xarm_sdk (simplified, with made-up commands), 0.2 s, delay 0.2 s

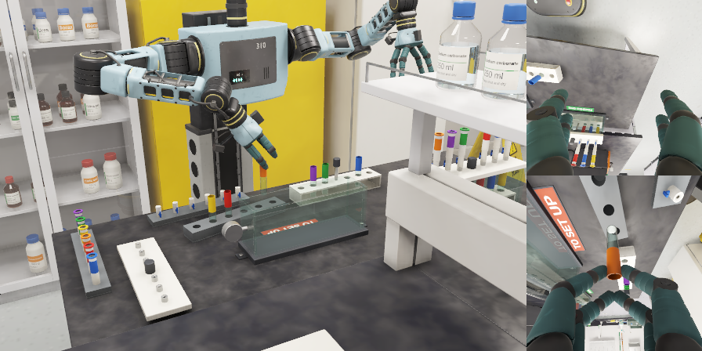R 413 -135 157, 10 56 -82, -98 22 4, 12, tips 19 -14 131, 19 14 131, -19 6 128, -19 -6 128. L 340 461 292, 26 0 -97, 0 100 0, 112, tips 19 66 131, 19 -66 131, -19 -66 131, -19 66 131. Base. Camera 1462 -810 615, -78 49 -38, 54 84 -3
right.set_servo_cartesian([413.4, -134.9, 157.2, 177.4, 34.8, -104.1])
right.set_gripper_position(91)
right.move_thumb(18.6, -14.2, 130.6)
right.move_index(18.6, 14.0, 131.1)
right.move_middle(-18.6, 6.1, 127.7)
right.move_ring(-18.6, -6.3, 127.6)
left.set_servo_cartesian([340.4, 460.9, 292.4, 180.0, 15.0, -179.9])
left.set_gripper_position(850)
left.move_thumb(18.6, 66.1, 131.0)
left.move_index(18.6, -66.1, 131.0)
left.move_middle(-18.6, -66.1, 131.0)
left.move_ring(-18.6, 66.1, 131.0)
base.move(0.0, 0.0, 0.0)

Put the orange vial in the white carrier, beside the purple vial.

right.set_servo_cartesian([408.4, -25.0, 159.9, 177.7, 35.3, -103.3])
right.set_gripper_position(0)
right.move_thumb(18.6, -3.7, 127.1)
right.move_index(18.6, -2.6, 124.4)
right.move_middle(-18.6, 0.7, 125.4)
right.move_ring(-18.6, -0.8, 125.3)
left.set_servo_cartesian([340.6, 461.3, 292.5, 180.0, 15.1, -179.9])
